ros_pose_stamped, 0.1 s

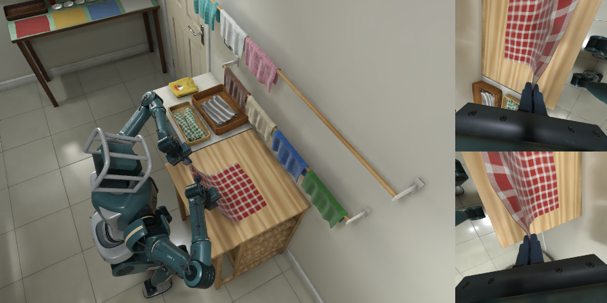R 354 -212 260, 41 -1 -91, 91 -1 41, 2. L 352 51 259, 43 -1 -90, -90 1 -43, 2. Base. Camera 66 -754 1510, 31 50 -81, 87 -49 3
right_pose: {position: {x: 0.3541, y: -0.2119, z: 0.2599}, orientation: {x: 0.696, y: 0.687, z: 0.146, w: 0.150}}
right_gripper: {position: 0.0020}
left_pose: {position: {x: 0.3524, y: 0.0514, z: 0.2586}, orientation: {x: -0.684, y: 0.696, z: -0.157, w: 0.152}}
left_gripper: {position: 0.0020}
base: {forward: 0.0000, left: 0.0000, turn_left: 0.000}

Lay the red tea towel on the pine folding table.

right_pose: {position: {x: 0.3332, y: -0.2116, z: 0.2434}, orientation: {x: 0.702, y: 0.694, z: 0.110, w: 0.112}}
right_gripper: {position: 0.0030}
left_pose: {position: {x: 0.3315, y: 0.0517, z: 0.2420}, orientation: {x: -0.692, y: 0.703, z: -0.120, w: 0.116}}
left_gripper: {position: 0.0030}
